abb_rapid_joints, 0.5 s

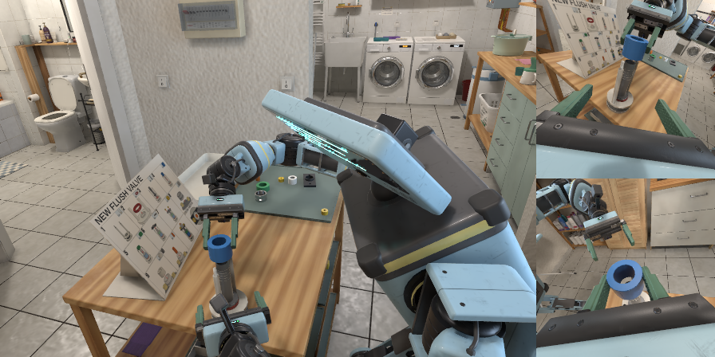R joints 123 43 -82 103 -48 49 -44, 507 -26 1029, -4 87 -49, 100 5 -1, 54. L joints 124 68 -99 127 -45 18 -50, 468 114 978, 28 -91 -30, -95 -30 2, 110. Torso joints 340. Base. Camera 327 641 1553, 7 -88 -47, -100 -5 -6
T_ROB_R: MoveAbsJ [123.1,42.8,-81.8,102.8,-48.4,49.1,-44.5], vmax, fine, tool0;
T_ROB_R: g_MoveTo 54.2;
T_ROB_L: MoveAbsJ [124.0,68.3,-98.7,127.2,-45.3,17.8,-49.8], vmax, fine, tool0;
T_ROB_L: g_MoveTo 110.0;
Set_torso [339.7];
Set_base [0.0,0.0,0.0];

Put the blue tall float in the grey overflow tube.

T_ROB_R: MoveAbsJ [122.0,42.9,-82.1,103.2,-49.0,48.3,-45.0], vmax, fine, tool0;
T_ROB_R: g_MoveTo 43.6;
Set_base [0.0,0.1,0.0];
